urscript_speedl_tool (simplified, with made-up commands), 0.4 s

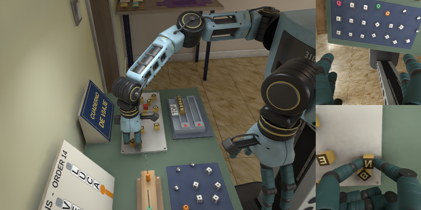R -101 606 564, 0 100 0, 4 0 -100, 13, tips 19 -14 131, 19 15 131, -19 -19 81, -19 12 105. L 191 413 284, 0 100 0, -21 0 98, 112, tips 19 66 131, 19 -66 131, -19 -66 131, -19 66 131. Base. Camera 1504, -2 62 79, 100 3 0

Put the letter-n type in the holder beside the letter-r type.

right: speedl(in_tool([-0.001, 0.000, -0.017, 0.00, 0.00, 0.00]), a=5)
right: rq_move(255)
right: set_thumb([0.000, 0.000, 0.000])
right: set_index([0.000, 0.000, 0.000])
right: set_middle([0.000, 0.000, 0.000])
right: set_ring([0.000, 0.000, 0.000])
left: speedl(in_tool([0.000, 0.000, 0.000, 0.00, 0.00, 0.00]), a=5)
left: rq_move(0)
left: set_thumb([0.000, 0.000, 0.000])
left: set_index([0.000, 0.000, 0.000])
left: set_middle([0.000, 0.000, 0.000])
left: set_ring([0.000, 0.000, 0.000])
set_base([0.000, 0.000, 0.000])
